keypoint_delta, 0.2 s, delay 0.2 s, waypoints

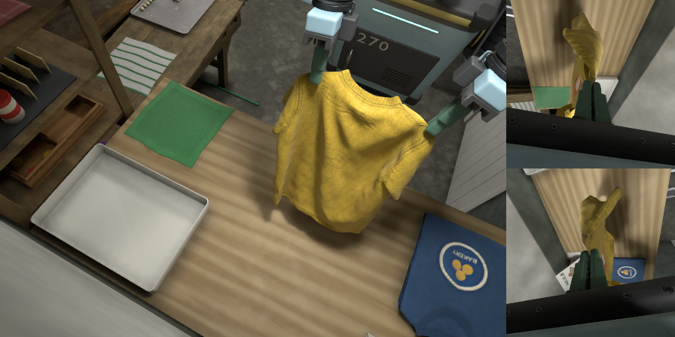R 137 456 433, -2 94 -33, 44 30 85, 2. L 330 453 324, -35 93 -13, -46 -29 -84, 2. Base. Camera 991, 4 89 46, 100 -4 0

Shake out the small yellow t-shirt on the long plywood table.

R483566468501502502505503510 L483567469505503508501500501 B500500500
